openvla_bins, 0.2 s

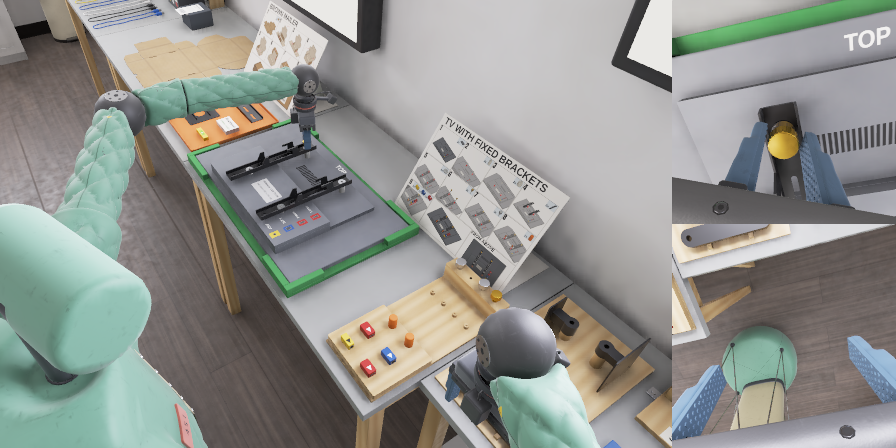R 210 292 748, 0 72 69, 54 58 -61, 110. L -91 -256 1604, 0 72 69, 15 68 -72, 31. Camera 1019, 0 -72 -69

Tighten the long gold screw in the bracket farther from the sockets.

128 128 128 128 128 128 255 128 128 129 128 68 71 72
